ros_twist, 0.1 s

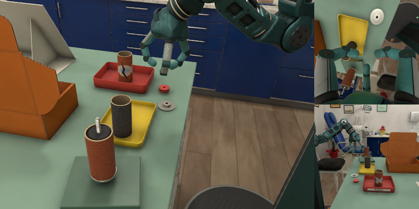R 315 215 1018, 8 9 -99, -99 -11 -9, 40, tips 0 -28 137, 24 14 137, -24 14 136. Base. Camera -33 720 1320, 48 -67 -56, -80 -60 4

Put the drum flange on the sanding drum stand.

twist: {linear: {x: 0.049, y: -0.127, z: -0.196}, angular: {x: -0.05, y: 0.12, z: -0.71}}
gripper: {position: 0.040}
thumb: {thumb_x: 0.000, thumb_y: 0.000, thumb_z: 0.000}
index: {index_x: 0.000, index_y: 0.000, index_z: 0.000}
middle: {middle_x: 0.000, middle_y: 0.000, middle_z: 0.000}
cmd_vel: {linear: {x: 0.000, y: 0.000}, angular: {z: 0.00}}
